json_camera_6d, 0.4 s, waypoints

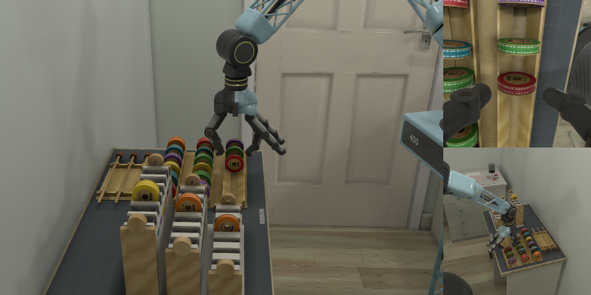R 36 2 1462, -1 90 44, 100 2 -3, 56, tips 0 -41 176, 30 125 157, 0 39 178, -30 123 158. Base. Camera 727, 0 -90 -44
{"arm": {"position": [0.036, 0.002, 1.462], "rotation": [0.033, -0.443, 0.896, 0.999, 0.020, -0.027], "gripper": 0.056, "thumb": [0.000, -0.041, 0.176], "index": [0.030, 0.125, 0.157], "middle": [0.000, 0.039, 0.178], "ring": [-0.030, 0.123, 0.158]}, "base": [0.000, 0.000, 0.000]}

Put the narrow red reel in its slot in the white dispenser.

{"arm": {"position": [0.035, 0.021, 1.471], "rotation": [0.033, -0.448, 0.894, 0.999, 0.018, -0.028], "gripper": 0.056, "thumb": [0.000, -0.040, 0.176], "index": [0.030, 0.125, 0.157], "middle": [0.000, 0.038, 0.178], "ring": [-0.030, 0.125, 0.157]}, "base": [0.000, 0.000, 0.000]}
